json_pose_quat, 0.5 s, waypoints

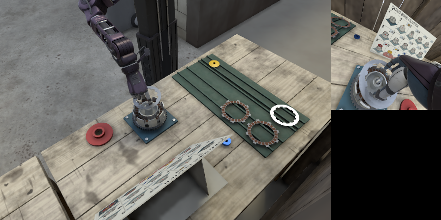R 293 -524 144, 6 14 -99, 84 -53 -3, 43, tips 13 -1 105, 17 74 106, 5 34 54, -8 32 50, -18 32 46. Base. Camera 747 -906 792, -43 46 -78, 77 63 -5
{"arm": {"position": [0.293, -0.524, 0.144], "rotation": [0.049, -0.874, -0.480, -0.059], "gripper": 0.043, "thumb": [0.013, -0.001, 0.105], "index": [0.017, 0.074, 0.106], "middle": [0.005, 0.034, 0.054], "ring": [-0.008, 0.032, 0.050], "little": [-0.018, 0.032, 0.046]}, "base": [0.000, 0.000, 0.000]}

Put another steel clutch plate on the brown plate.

{"arm": {"position": [0.290, -0.528, 0.140], "rotation": [0.047, -0.878, -0.473, -0.058], "gripper": 0.065, "thumb": [0.012, -0.016, 0.101], "index": [0.018, 0.089, 0.103], "ring": [-0.008, 0.032, 0.049], "little": [-0.017, 0.032, 0.046]}}
